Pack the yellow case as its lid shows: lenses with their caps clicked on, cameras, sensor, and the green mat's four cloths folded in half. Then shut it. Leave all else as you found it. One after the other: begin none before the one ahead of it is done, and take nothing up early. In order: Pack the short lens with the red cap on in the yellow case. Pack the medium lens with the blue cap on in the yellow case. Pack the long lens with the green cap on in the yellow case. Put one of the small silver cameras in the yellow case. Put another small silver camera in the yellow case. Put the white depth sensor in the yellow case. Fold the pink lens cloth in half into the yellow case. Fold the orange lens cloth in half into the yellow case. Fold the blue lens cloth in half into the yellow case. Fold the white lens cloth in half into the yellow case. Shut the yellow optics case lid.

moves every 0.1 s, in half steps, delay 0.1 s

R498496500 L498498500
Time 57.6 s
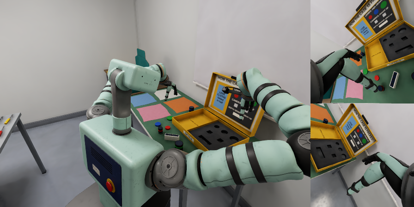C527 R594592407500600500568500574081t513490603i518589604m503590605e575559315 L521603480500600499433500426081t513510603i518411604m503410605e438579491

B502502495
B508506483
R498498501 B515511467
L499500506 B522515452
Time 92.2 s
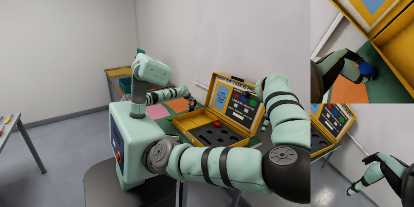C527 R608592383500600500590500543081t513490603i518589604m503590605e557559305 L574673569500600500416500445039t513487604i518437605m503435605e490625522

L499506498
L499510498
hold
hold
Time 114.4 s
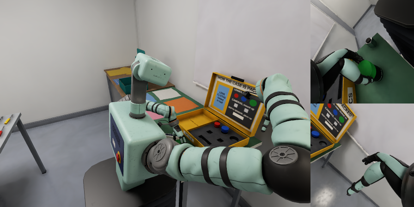C527 R608592383500600500590500543081t513490603i518589604m503590605e557559305 L530670452503600503439499579049t513492605i518431605m504429605e468635524

L496492499
hold
hold
L500490500
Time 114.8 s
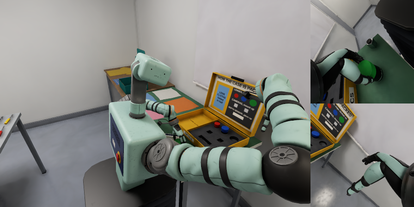C527 R608592383500600500590500543081t513490603i518589604m503590605e557559305 L530668452503600503439499579049t513492605i518431605m504429605e468634524

L500482500
L502470500
L502456500
L505440503e520468509
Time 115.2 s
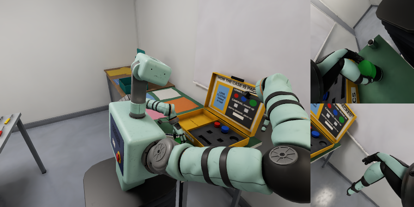C527 R608592383500600500590500543081t513490603i518589604m503590605e557559305 L531664453503600503439499579049t513492605i518431605m504429605e470630526

L511432505500498500500e527462509
L521436505500494500500e534460506
L536446505500490500500e539466501
L554462507500486500500
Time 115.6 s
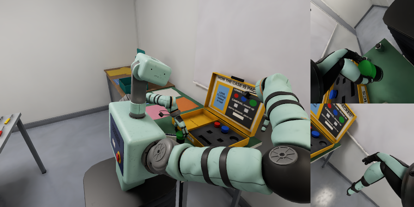C527 R608592383500600500590500543081t513490603i518589604m503590605e557559305 L533652453503600503438499578049t513492605i518431605m504429605e475624527

L567476510500482498500
L575488512500478498500
L582494512500474498500
L584498510500474498500
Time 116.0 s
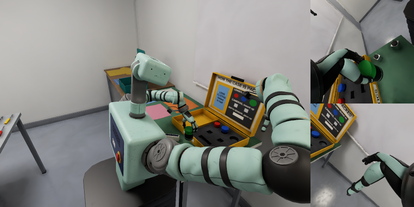C527 R608592383500600500590500543081t513490603i518589604m503590605e557559305 L550647456502600504426499568049t513492605i518431605m504429605e488620524

L584498510500474498500
L584498512500474498500
L585496513503474497500
L585496513503474497500e552506465
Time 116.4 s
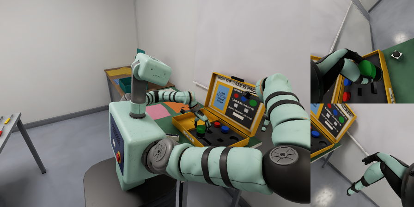C527 R608592383500600500590500543081t513490603i518589604m503590605e557559305 L569647459501600504415498552049t513492605i518431605m504429605e499620518

L584498512501474496500
L584498512501474496500
L584496512500474498500
L584496512500474498500t501469493m500512497
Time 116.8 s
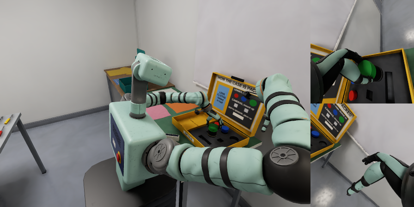C527 R608592383500600500590500543081t513490603i518589604m503590605e557559305 L588647461500600505406499535049t513492605i518431605m504429605e510619509

L584498512503474497500
L583498514503474497500
L583498514501474496500
L577502513501476496500
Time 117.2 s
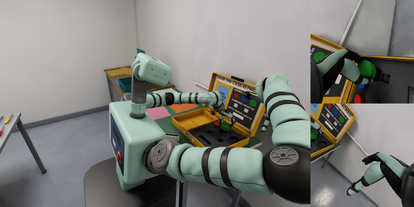C527 R608592383500600500590500543081t513490603i518589604m503590605e557559305 L605648463499600505402498518049t512492604i518431605m503429605e519617501

L567510510503478497500
L550524508503484497500
L532536506503490497500
L515538506503494497500
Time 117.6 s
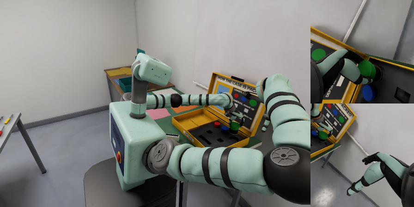C527 R608592383500600500590500543081t513490603i518589604m503590605e557559305 L620651465498600505400498503049t512492604i518431605m503429605e527614488

L505536503
L500526502500498498500
L498514501
L496504501
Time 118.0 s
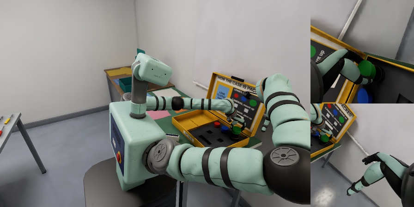C527 R608592383500600500590500543081t513490603i518589604m503590605e557559305 L623659466499600506400499499049t512492604i518431605m503429605e528617484

hold
hold
hold
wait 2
L493496502
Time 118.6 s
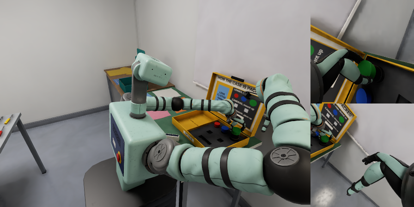C527 R608592383500600500590500543081t513490603i518589604m503590605e557559305 L623660466499600506400500499049t512492604i518431605m503429605e528618484

hold
hold
hold
L496496499498500500500
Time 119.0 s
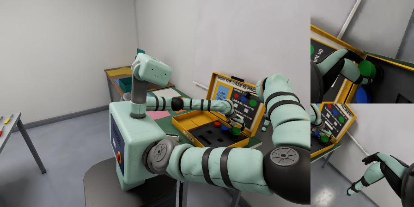C527 R608592383500600500590500543081t513490603i518589604m503590605e557559305 L623660466499600506400500499049t512492604i518431605m503429605e528618484

hold
L498498500498500501500
L498502500
L496504499
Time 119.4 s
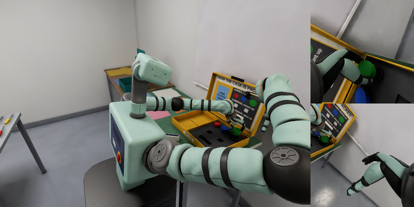C527 R608592383500600500590500543081t513490603i518589604m503590605e557559305 L623661466499600504400499499049t512492604i518431605m503429605e528618483

L496506501
L496508501
L496510501
L496510501
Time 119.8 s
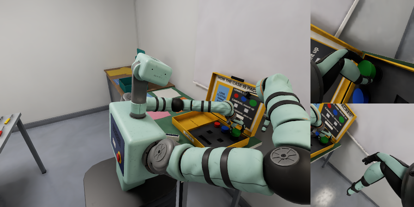C527 R608592383500600500590500543081t513490603i518589604m503590605e557559305 L623664466499600504400499499049t512492604i518431605m503429605e528619483

L496510499
L496510499
L496508501
L496504501t503469493m501513497
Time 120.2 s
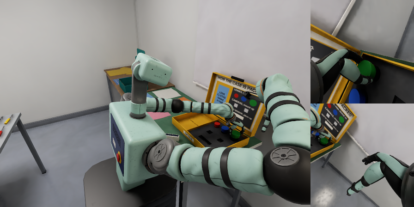C527 R608592383500600500590500543081t513490603i518589604m503590605e557559305 L623667466499600504400499499049t512492604i518431605m503429605e528620482

L496502501
hold
L496500501
hold
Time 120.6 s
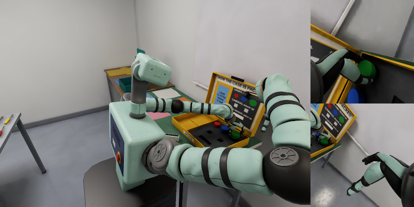C527 R608592383500600500590500543081t513490603i518589604m503590605e557559305 L623668466499600504400499499049t512492604i518431605m504429605e528621482

hold
L496498501t501484498i499509499m500506499
L496496501t499500500i500500501m500500501
Lt500501500i500499500m500499500
Lt500501500i500499500m500499500
Lt500501500i500498500m500498500
Lt500502500i500497500m500497500
L496492501t500508500i500492500m500492500
L496488501t500509500i500490500m500490500
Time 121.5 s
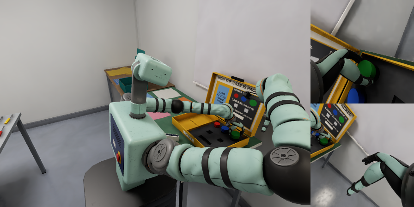C527 R608592383500600500590500543081t513490603i518589604m503590605e557559305 L623668466499600504400499499057t512496604i518427606m503425605e528621482

L496482501i500493500m500494500
L496474501t501502500
L496468499
L496468499t500499500
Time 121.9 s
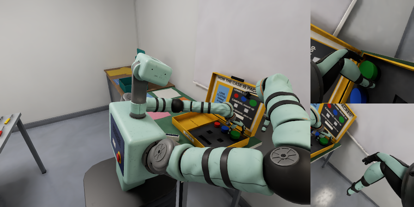C527 R608592383500600500590500543081t513490603i518589604m503590605e557559305 L623664466499600504400499499073t513504604i518419606m503418605e528619483

L496478501t500499500
hold
hold
hold
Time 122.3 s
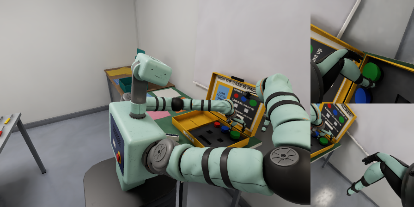C527 R608592383500600500590500543081t513490603i518589604m503590605e557559305 L623661466499600504400499499072t513503605i518418606m503418605e528618483

L490494498t500495500i500505500m500505500
L481488493t500489500i500510500m500511500
L466480486500502500500t500496500i500501500m500501500
L451476480500504500500t500486500i500507500m500504500
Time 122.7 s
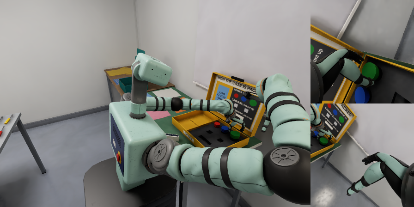C527 R608592383500600500590500543081t513490603i518589604m503590605e557559305 L621660465499600505400499499058t513496605i518425606m503425605e527619485

L435476472498506500500t500497500i500503500m500504500e472508547
L424478465498510500500t500498500i500502500m500505500
L415486461498516501500t500498500i500501500m500501500
L409494459497518503500t500487498i500507499m500503499
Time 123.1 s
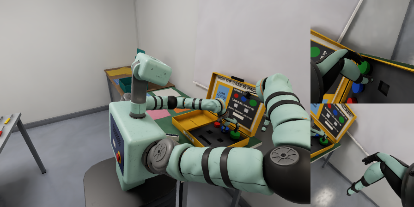C527 R608592383500600500590500543081t513490603i518589604m503590605e557559305 L604655457501600504400500507050t513491605i518428606m503428605e519622498

L410496457497520503500t500501500i500498500m500501500
L408498457497522503500i500499500m500501500
L408500457498522501500
L408500457498520501500
